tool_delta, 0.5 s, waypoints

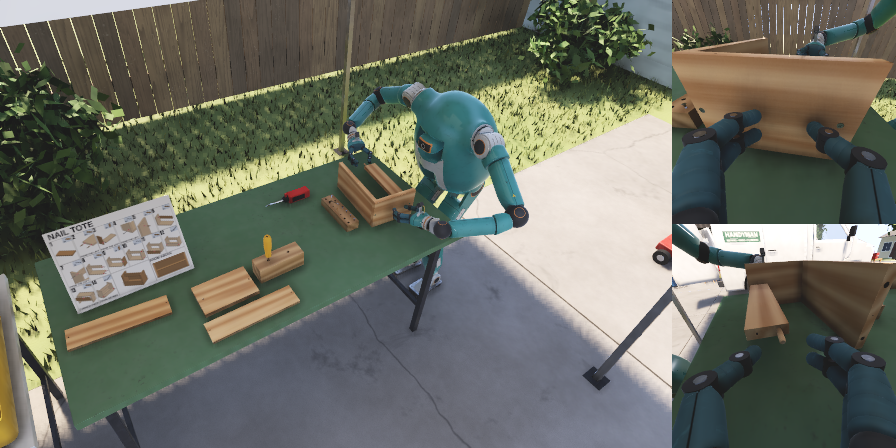R 197 1291 1840, 28 24 -93, -96 -1 -29, 49, tips 0 -34 146, 12 33 146, -12 33 146. L 350 1284 1482, -59 25 77, 80 4 60, 50, tips 0 34 145, 12 -33 146, -12 -33 146. Base. Camera 1359, 3 68 73, 100 -5 0

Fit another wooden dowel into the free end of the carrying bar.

R505528500517497496501t500500500i500501500m500501500 L500500500500500500501t500501500i500499500m500500500 B500500500
